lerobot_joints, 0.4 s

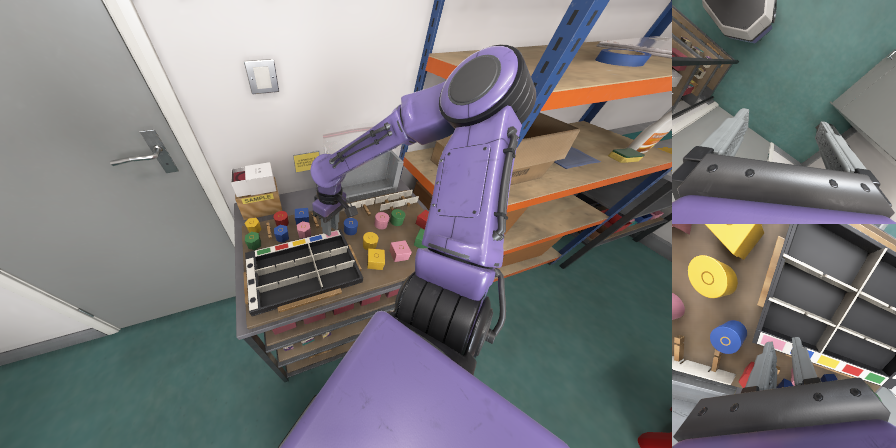R joints 165 41 -13 115 -33 -56 24, 417 -417 860, 0 1 -100, -1 100 1, 24. L joints 165 -14 -38 98 49 -94 -12, 429 402 1100, 0 0 -100, 0 100 0, 94. Torso joints 663. Base. Head -50 47. Camera 101 -62 1379, 44 -53 -73, -77 -64 0
{"right_j1.pos": 164.5, "right_j2.pos": 40.8, "right_j3.pos": -12.7, "right_j4.pos": 114.8, "right_j5.pos": -32.8, "right_j6.pos": -56.1, "right_j7.pos": 23.7, "right_grip.pos": 26, "left_j1.pos": 164.8, "left_j2.pos": -13.7, "left_j3.pos": -38.3, "left_j4.pos": 98.4, "left_j5.pos": 48.5, "left_j6.pos": -93.9, "left_j7.pos": -11.9, "left_grip.pos": 100, "t1.pos": 662.8, "forward.pos": 0.0, "left.pos": 0.0, "turn_left.pos": 0.0, "pan.pos": -50.5, "tilt.pos": 46.5}

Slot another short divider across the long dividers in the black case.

{"right_j1.pos": 164.3, "right_j2.pos": 52.5, "right_j3.pos": -12.9, "right_j4.pos": 101.4, "right_j5.pos": -35.7, "right_j6.pos": -67.0, "right_j7.pos": -1.3, "right_grip.pos": 26, "left_j1.pos": 164.9, "left_j2.pos": -13.7, "left_j3.pos": -38.3, "left_j4.pos": 98.4, "left_j5.pos": 48.5, "left_j6.pos": -93.9, "left_j7.pos": -11.9, "left_grip.pos": 100, "t1.pos": 662.6, "forward.pos": 0.0, "left.pos": 0.0, "turn_left.pos": 0.0, "pan.pos": -50.5, "tilt.pos": 46.5}
